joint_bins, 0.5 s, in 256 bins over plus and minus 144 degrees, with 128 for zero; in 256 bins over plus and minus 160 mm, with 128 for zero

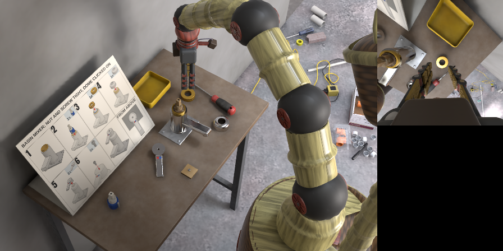R joints 46 33 27 73 0 46 -67, 497 -487 112, 1 -1 -100, 35 -94 1, 47. Torso joints 267. Base. Camera 171 661 1493, 16 -56 -81, -96 -27 0

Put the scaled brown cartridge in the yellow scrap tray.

124 117 129 137 128 129 158 62 128 128 128 128
